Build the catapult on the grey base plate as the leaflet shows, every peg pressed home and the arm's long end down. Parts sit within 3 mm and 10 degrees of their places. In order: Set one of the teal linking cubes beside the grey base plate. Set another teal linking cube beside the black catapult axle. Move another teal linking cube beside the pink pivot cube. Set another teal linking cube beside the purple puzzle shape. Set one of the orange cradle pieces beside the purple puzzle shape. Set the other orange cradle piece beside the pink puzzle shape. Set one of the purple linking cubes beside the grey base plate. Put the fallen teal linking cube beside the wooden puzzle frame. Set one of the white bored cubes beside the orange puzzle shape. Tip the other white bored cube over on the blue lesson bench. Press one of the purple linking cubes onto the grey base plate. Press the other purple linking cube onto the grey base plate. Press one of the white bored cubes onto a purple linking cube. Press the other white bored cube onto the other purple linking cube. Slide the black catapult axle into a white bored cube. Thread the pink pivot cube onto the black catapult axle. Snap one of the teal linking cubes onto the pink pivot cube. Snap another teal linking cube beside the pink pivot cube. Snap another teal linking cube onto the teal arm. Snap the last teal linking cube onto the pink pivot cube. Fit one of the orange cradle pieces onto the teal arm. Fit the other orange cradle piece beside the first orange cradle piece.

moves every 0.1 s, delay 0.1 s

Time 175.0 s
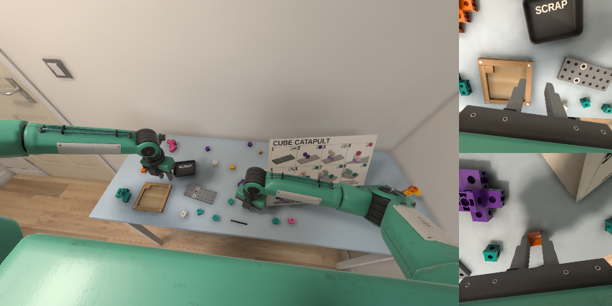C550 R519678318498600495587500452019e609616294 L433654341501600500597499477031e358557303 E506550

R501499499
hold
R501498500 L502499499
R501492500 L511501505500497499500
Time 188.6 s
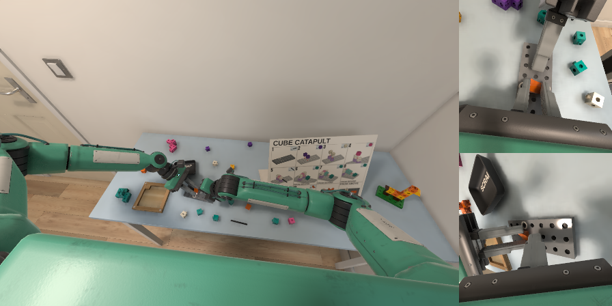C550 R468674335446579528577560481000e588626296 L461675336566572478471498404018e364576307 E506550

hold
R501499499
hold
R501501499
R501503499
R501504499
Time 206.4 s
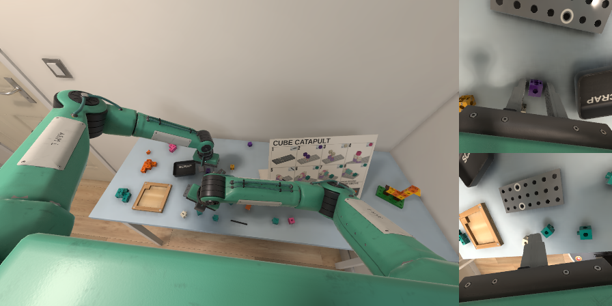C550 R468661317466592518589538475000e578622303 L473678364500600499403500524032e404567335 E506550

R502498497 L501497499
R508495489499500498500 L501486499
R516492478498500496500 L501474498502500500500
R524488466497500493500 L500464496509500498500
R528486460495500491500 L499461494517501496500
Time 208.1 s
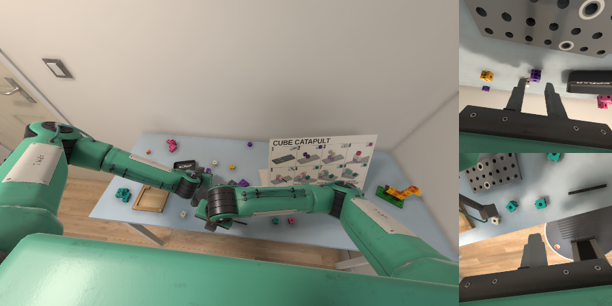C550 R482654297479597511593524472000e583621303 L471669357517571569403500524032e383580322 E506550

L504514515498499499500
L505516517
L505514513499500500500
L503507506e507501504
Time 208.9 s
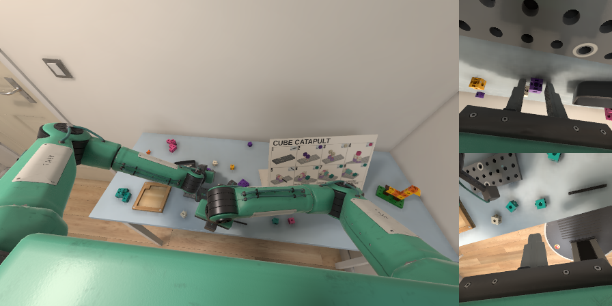C550 R482654297479597511593524472000e583621303 L473677364517572567403501523032e387583324 E506550

hold
hold
L500499499500500500468
hold
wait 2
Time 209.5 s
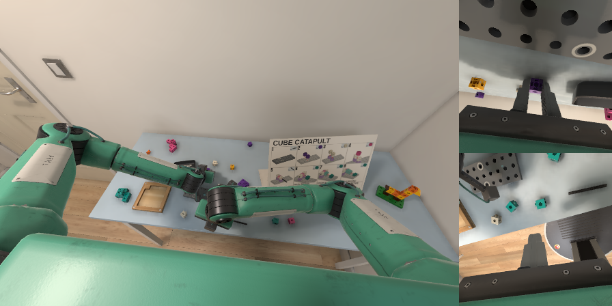C550 R482654297479597511593524472000e583621302 L473677364517572567403501523019e387583324 E506550

L501493499
L501482499
L500474496497497496500e490485498
L498472492491492487500e481483492
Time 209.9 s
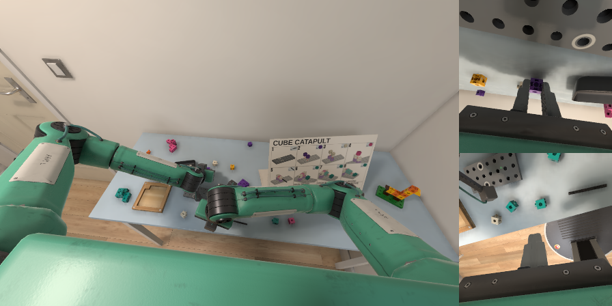C550 R482654297479597511593523472000e583621302 L473673364517572567403501523019e386581324 E506550

L496475488486488480500e474486485
L494480485483486477500e470490480
L494486483481484477500e471493479
L494490484480483478500e475495480
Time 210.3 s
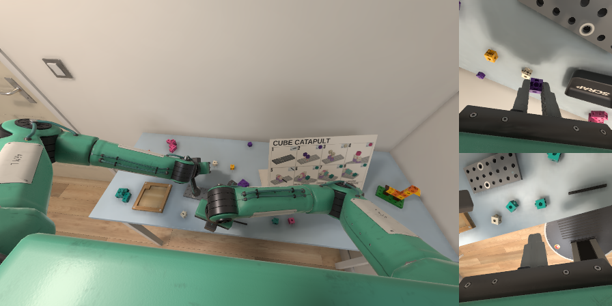C550 R482654297479597511593524472000e583621303 L471663360526579556404529504019e375575318 E506550

L495493484479483479500e479494482
L495495483478483480500e481494483
L494496483477483481500e485494485
L494498484476483482500e485493486
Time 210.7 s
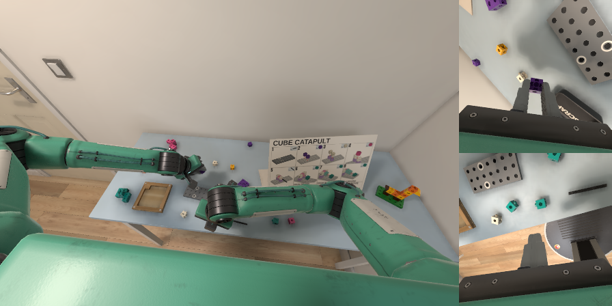C550 R482654298479597511593524472000e583621303 L468660353540583538422553467019e365573309 E506550

L494499484476482483500e488493488
L494501483475482485500
L495503483474483486500
L495504483473484487500
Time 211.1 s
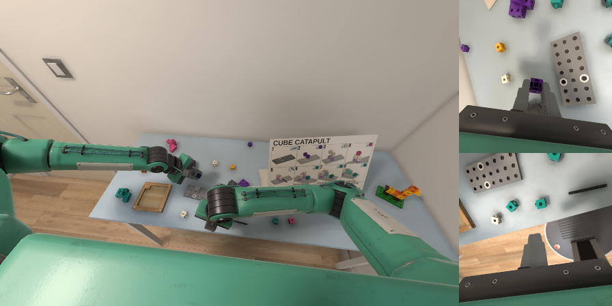C550 R482654298479597511593524472000e583621303 L465660347553582520450550429019e360570304 E506550

L495506483473485488500
L495507484474486490500
L496509486477487492500
L497512488479489493500
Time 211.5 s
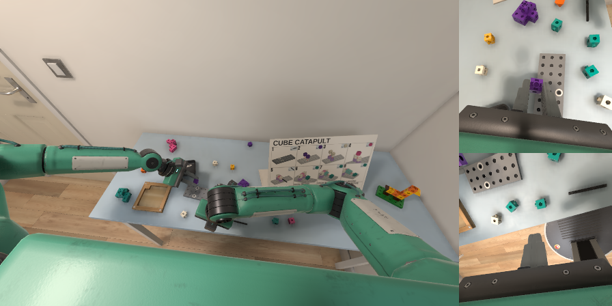C550 R482654298479597511593523472000e583621303 L462662340564577502476523406019e357572299 E506550

L497514490484492495500
L499516492490496497500
L501513495
L501506497499500500500
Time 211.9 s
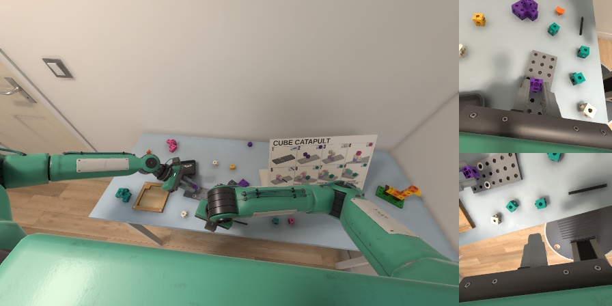C550 R482654298479597511593523472000e583621303 L461669336570571492489500401019e357579297 E506550

hold
hold
L500501499499499500500
L500503499499499499500
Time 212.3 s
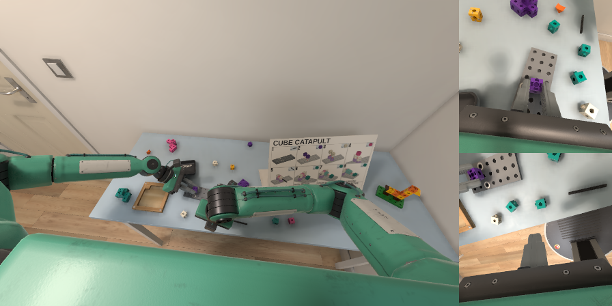C550 R482654298479597511593524472000e583621303 L461671336571570491489499401019e357580297 E506550

L501503498
L501502499
hold
L501499499
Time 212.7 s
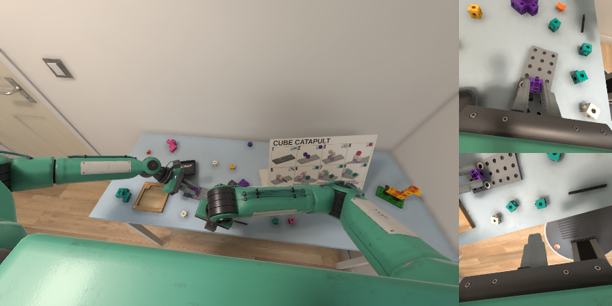C550 R482654298479597511593523472000e583621303 L461672336571570491490498401019e357581297 E506550

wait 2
L501499499501500500500
L502500499
hold
L501500499
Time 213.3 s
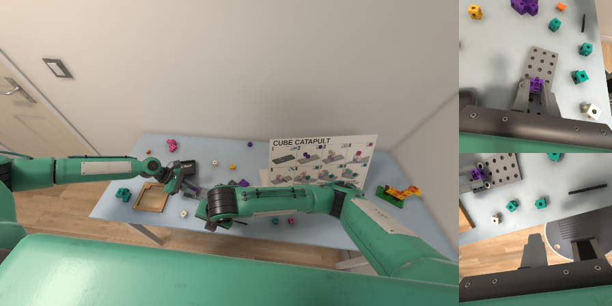C550 R482654298479597511593523472000e583621303 L461672336571570492490499401019e357581297 E506550

L500500499
L499500499
hold
L501500499
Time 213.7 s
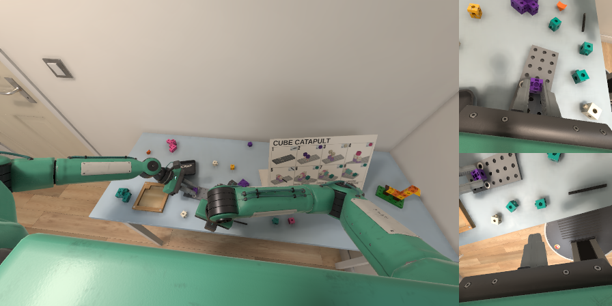C550 R482654298479597511593524472000e583621303 L461673336571570492490499401019e357581297 E506550

hold
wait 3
L501500499501498501500
L501500499502497501500
L501502499
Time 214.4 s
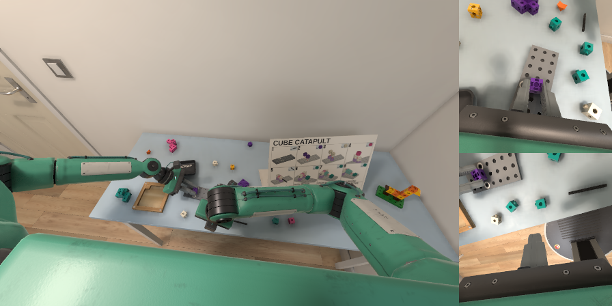C550 R482654298479597511593523472000e583621303 L461673336571570493491499400019e357581297 E506550

L501504499501499501500
L501506499
L501507499
hold
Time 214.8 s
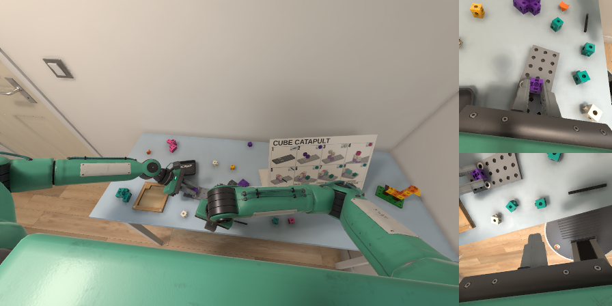C550 R482654298479597511593524472000e583621303 L461673336571570495492500400019e357581297 E506550

hold
L501504499
L500501499
hold
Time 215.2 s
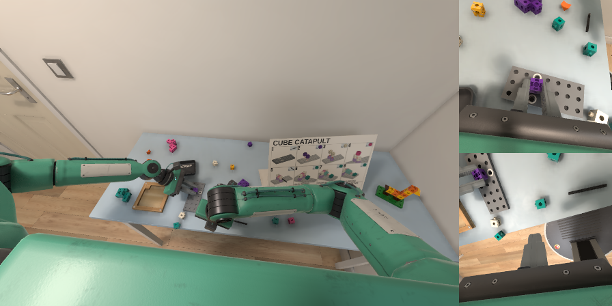C550 R482654298479597511593523472000e583621303 L461674336572570495493500400019e357582297 E506550

L501501498
hold
hold
hold
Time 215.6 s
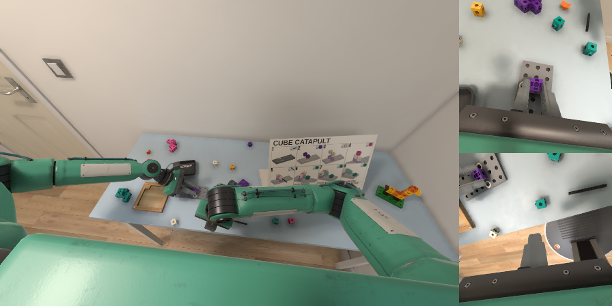C550 R482654298479597511593523472000e583621303 L461674336571570495493501400019e357582297 E506550

hold
hold
hold
hold
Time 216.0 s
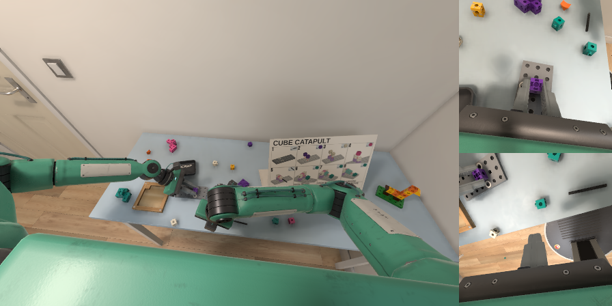C550 R482654298479597511593524472000e583621303 L461674336571570495493501400019e357582297 E506550

hold
hold
hold
hold
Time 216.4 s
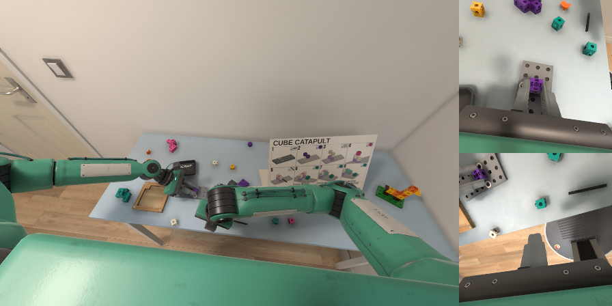C550 R482654298479597511593524472000e583621303 L461674336571570495493501400019e357582297 E506550

hold
hold
hold
hold
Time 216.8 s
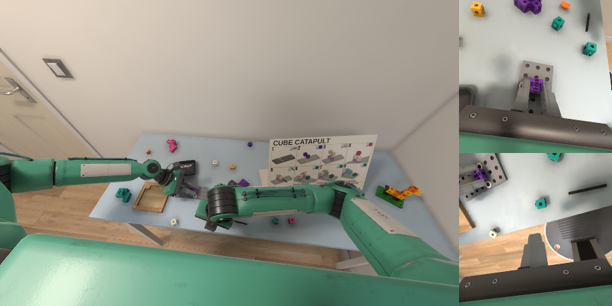C550 R482654298479597511593523472000e583621303 L461674336571570495493501400019e357582297 E506550

hold
hold
hold
hold
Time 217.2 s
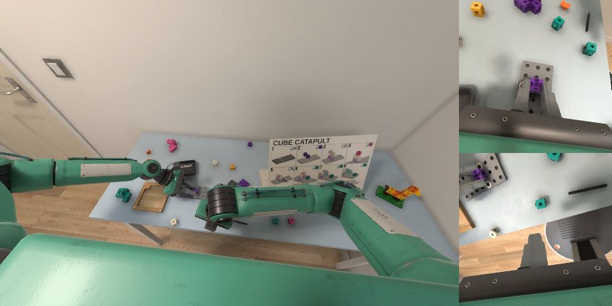C550 R482654298479597511593523472000e583621303 L461674336571570495493501400019e357582297 E506550

hold
hold
hold
hold
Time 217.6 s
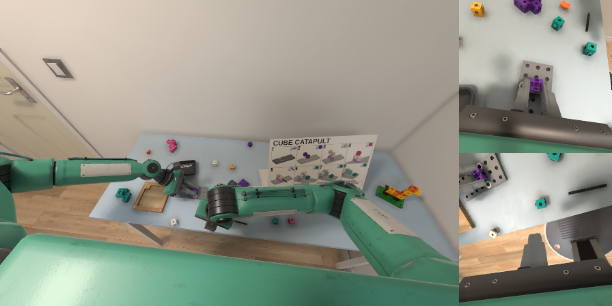C550 R482654298479597511593523472000e583621303 L461674336571570495493501400019e357582297 E506550

hold
L501501499499500501500
L500501499494500501500e506500508
L500501500488500501500
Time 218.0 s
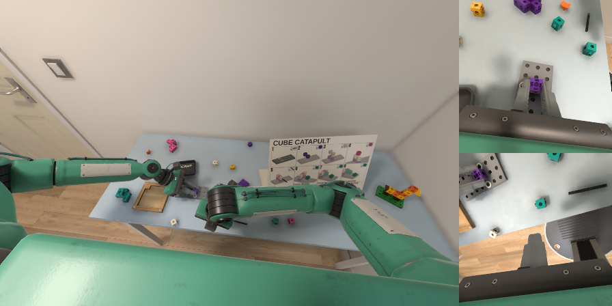C550 R482654298479597511593524472000e583621303 L461674336571570495493500400019e357582297 E506550

L500502500486500502500
L501504500486500502500
L501504499490500502500
L501504498
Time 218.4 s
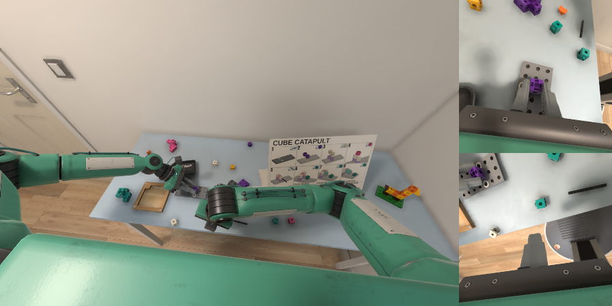C550 R482654298479597511593524472000e583621303 L461672337571569483492484402019e360581301 E506550

L501502497499499501500
L501500497501499501500
L501494499507500500500
L501493498512500499500
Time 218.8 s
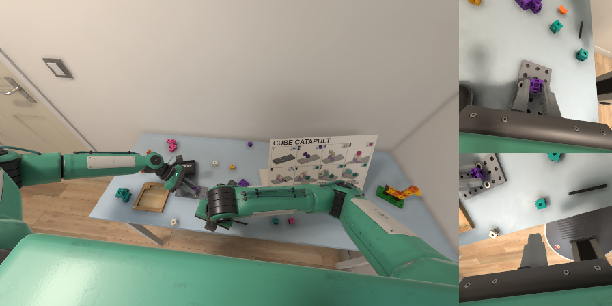C550 R482654298479597511593523472000e583621302 L461673336570569482493481402019e360581300 E506550

L501495497513500499500
L501497498511500499500
L500498499506500500500
L501499499502500500500
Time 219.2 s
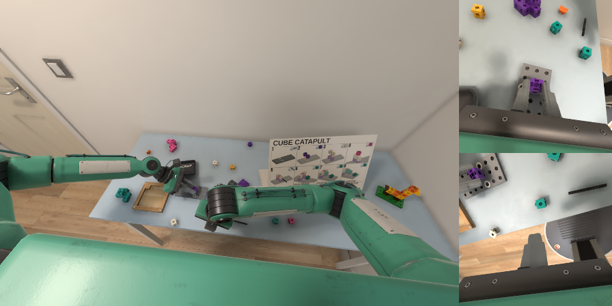C550 R482654298479597511593524472000e583621303 L461671336571570493493497400019e357580297 E506550

hold
hold
hold
hold
R496503508498506499540 L495490504500500501500
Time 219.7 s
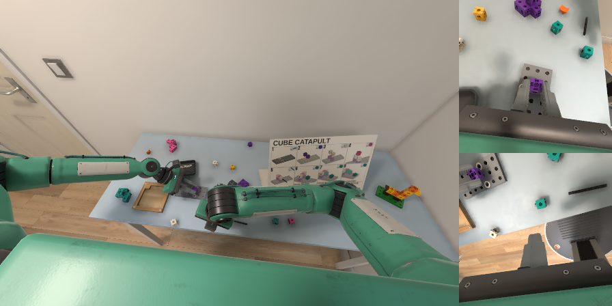C550 R482654298479597511593523472000e583621303 L461671336571570495493500400019e357580297 E506550

R492507518496514499540 L489481511500500504500
R490509524494522499540 L477476524501500509500e498477504
R490510527493527499540 L468475534501500514500e500471508
R490509527493530498540 L463474539501500517500
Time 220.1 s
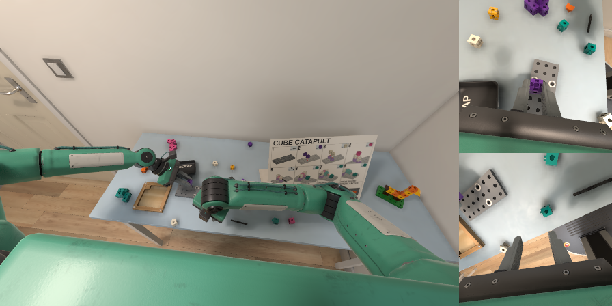C550 R478657306483598509584519449054e579623302 L453663344565576496493500400019e355574297 E506550

R491509525493532497500 L464476537501500517500
R491508522494532497500e478508496 L471480529501500513500
R491508522495532497500e478506497 L481485520501500508500
R491508523495532497500e476505496 L491492510
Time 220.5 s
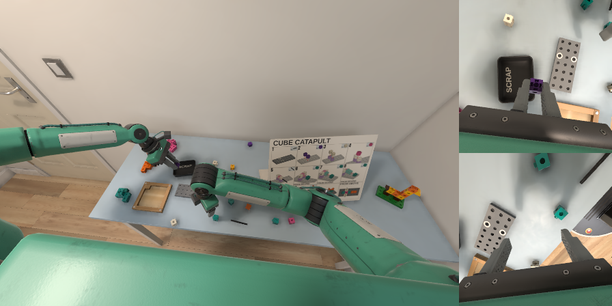C550 R474661317491599505550509414084e570627299 L439654358547588497493500400019e356564299 E506550

R491508523496532497500e474505496
R490509525497531496500e473502498
R490509526497528496500e472499500
R491508523498522497500e477497501
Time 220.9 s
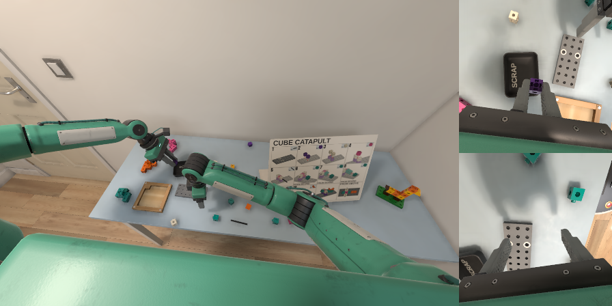C550 R469666328498600501505501400084e558629298 L438653360546589497493500400019e356563299 E506550

R493506518500515498500
R496503510501508499500
R499500503
hold
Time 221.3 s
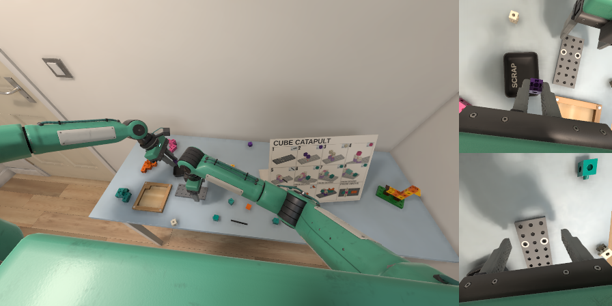C550 R467668335501600500485500401084e551628298 L438653360546589497493500400019e356563299 E506550

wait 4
L501499499
hold
hold
R501511501 L501499499
R501522504499500500500
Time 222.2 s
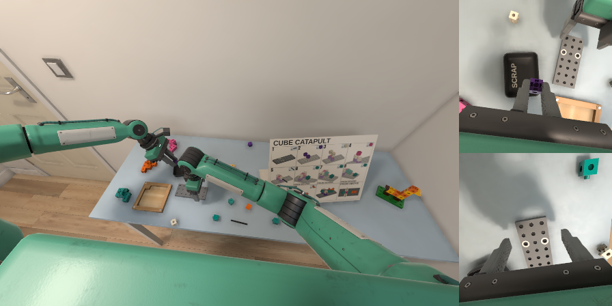C550 R467669335501600500486501401084e551628298 L438653360546589497493500400019e356563299 E506550

R501523503
R501517501
R501510499
R501503499
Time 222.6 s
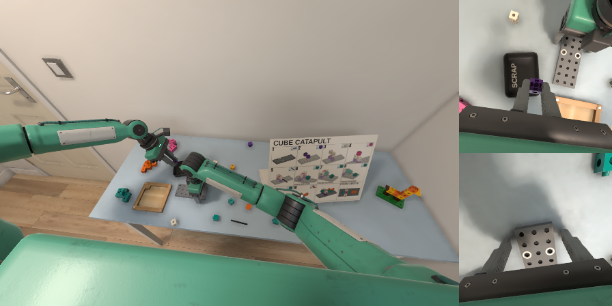C550 R467678336501600499486499401084e550630296 L438653360546589497493500400019e356563299 E506550

hold
hold
R500499499500500500460
R500499499500500500460
R501499499500500500460 L501499499
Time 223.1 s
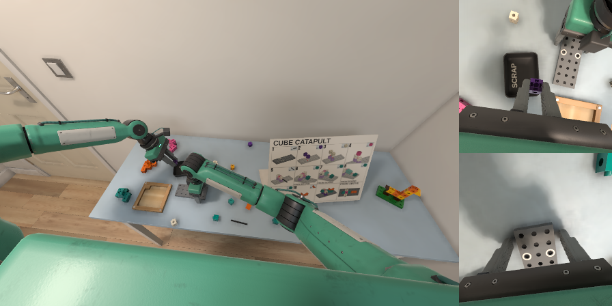C550 R467678336501600499486499401078e550630296 L438653360546589497493500400019e356563299 E506550

R501498499500500500460
R501498499500500500490
R501499499501500501490
R501494499501499501490
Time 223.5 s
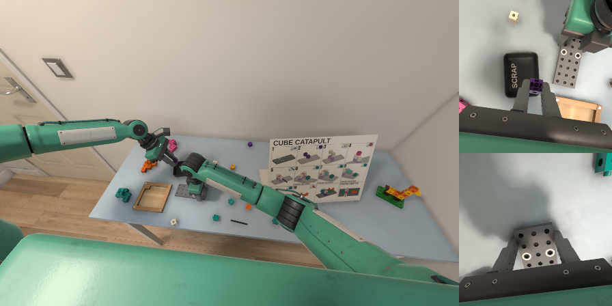C550 R467678336501600499486499401059e550630296 L438653360546589497493500400019e356563299 E506550

R501483499500497500500e500493507
R499477500500490500500e499488512
R497478499500481500500e500486514
R497482499500475500500
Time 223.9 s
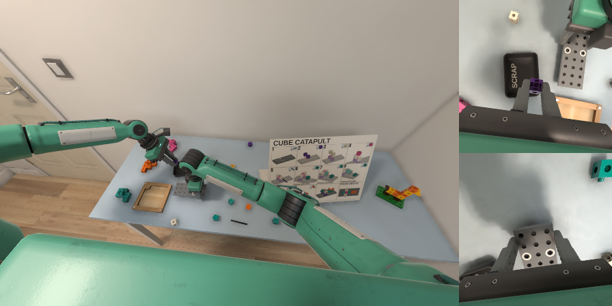C550 R466672336501600500497500400059e551628298 L438653360546589497493500400019e356563299 E506550

R497485500500472500500
R497489500500471500500
R497491499500472501500
R497493499500472501500
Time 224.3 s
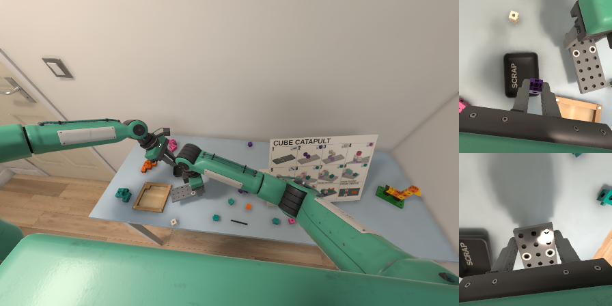C550 R465667337501600500533499406059e551622303 L438653360546589497493500400019e356563299 E506550

R497494500500472501500e500485511
R497494500501472500500
R497495500501472500500
R496497499500472500500
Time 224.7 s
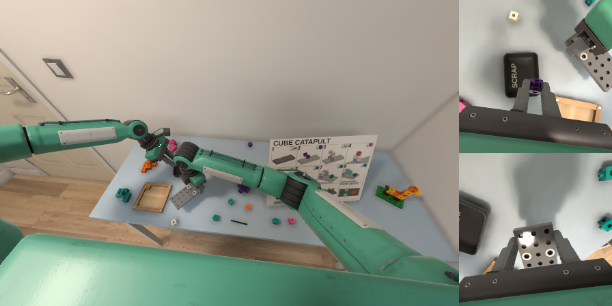C550 R463664337501600500573500432059e551617308 L438653360546589497493500400019e356563299 E506550

R497497499500472500500
R497498499500472501500
R497498500500472501500
R497499500500471500500e497488508
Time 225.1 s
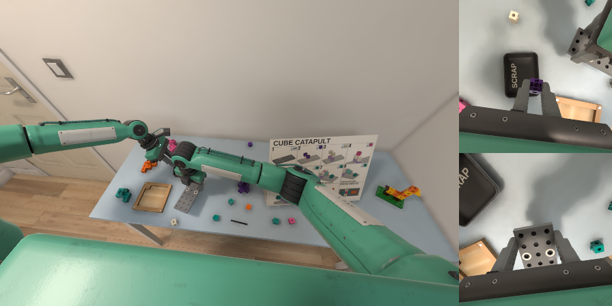C550 R461664337500600500595500469059e551613310 L438653360546589497493500400019e356563299 E506550

R496500499501472500500
R496500499501472500500
R497500499500472500500
R497501500500471500500
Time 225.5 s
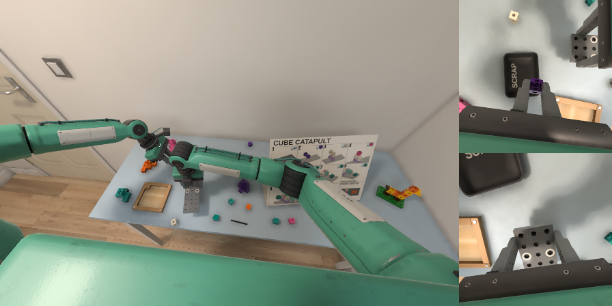C550 R460664337500600501599500512059e550608313 L438653360546589497493500400019e356563299 E506550

R497502500500472500500
R497503499500472500500e495491504
R497504499501471500500
R497505500501472501500
